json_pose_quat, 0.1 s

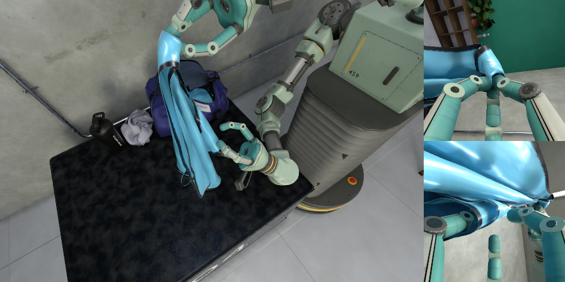R 632 -48 408, 58 -51 64, -48 43 77, 39, tips 0 -28 147, 24 14 146, -24 14 146. L 678 -69 681, 99 9 -14, 11 32 94, 0, tips 0 5 147, 5 -9 146, -4 -4 148. Camera 766 204 834, -22 -50 -83, -85 52 -9
{"right": {"position": [0.632, -0.048, 0.408], "rotation": [0.826, 0.386, 0.177, 0.370], "gripper": 0.039, "thumb": [0.000, -0.028, 0.147], "index": [0.024, 0.014, 0.146], "middle": [-0.024, 0.014, 0.146]}, "left": {"position": [0.678, -0.069, 0.681], "rotation": [0.513, 0.417, 0.629, 0.408], "gripper": 0.000, "thumb": [0.000, 0.005, 0.147], "index": [0.005, -0.009, 0.146], "middle": [-0.004, -0.004, 0.148]}}

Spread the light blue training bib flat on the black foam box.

{"right": {"position": [0.633, -0.050, 0.413], "rotation": [0.827, 0.385, 0.177, 0.370], "gripper": 0.040}, "left": {"gripper": 0.051, "thumb": [0.000, -0.028, 0.122], "index": [-0.027, 0.016, 0.112], "middle": [0.035, 0.020, 0.107]}}
